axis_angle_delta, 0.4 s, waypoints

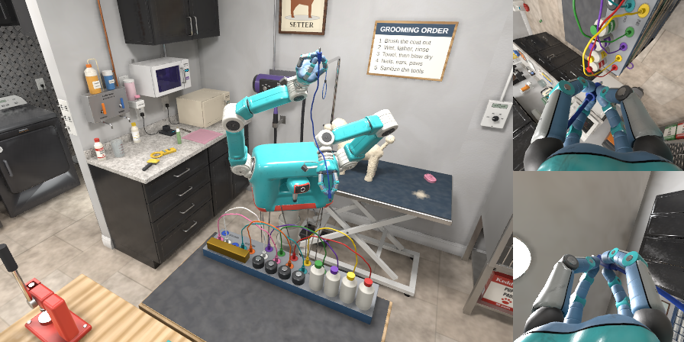R 415 -43 1778, 74 8 66, 25 89 -39, 10, tips 0 -6 120, 15 0 122, 0 17 122, -8 0 123. L 425 50 1276, 64 -1 -77, -68 -47 -56, 5, tips 0 5 122, 15 0 122, 0 -14 122, -5 0 122. Base. Camera 1381 -332 1923, -87 9 -48, 11 99 -1

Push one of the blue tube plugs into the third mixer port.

right position: 0.4 -4.7 -6.4; rotation: 0.68 0.49 0.54 27.3; gripper: 0.6; thumb: 0.0 0.0 0.0; index: -0.3 0.0 -0.1; middle: 0.0 -0.3 -0.1; ring: 0.4 0.0 -0.2
left position: 0.5 6.8 6.6; rotation: 0.90 -0.40 -0.17 20.6; gripper: 0.0; thumb: 0.0 -2.3 -1.8; index: -3.2 0.1 -2.4; middle: 0.1 3.1 -2.3; ring: 3.1 0.0 -2.9
base: 0.0 0.0 0.0
